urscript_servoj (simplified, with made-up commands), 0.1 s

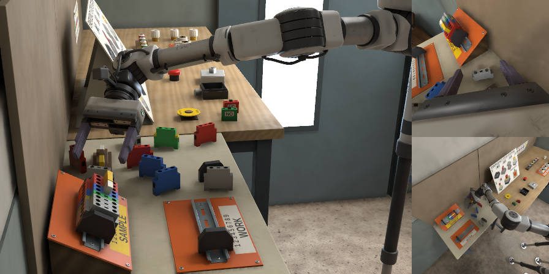R joints -39 99 113 69 130 86 -108, 926 263 71, 27 80 -54, 95 -32 0, 84. Torso joints 687. Base. Camera 811 1336 539, -8 -92 -38, -100 8 1
servoj([-0.6855, 1.7256, 1.9651, 1.2014, 2.2666, 1.5025, -1.8856])
rq_move(59)
set_torso([0.687])
set_base([0.000, 0.000, 0.0000])

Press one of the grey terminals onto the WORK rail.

servoj([-0.6792, 1.7026, 1.9761, 1.1739, 2.2768, 1.4910, -1.8917])
rq_move(114)
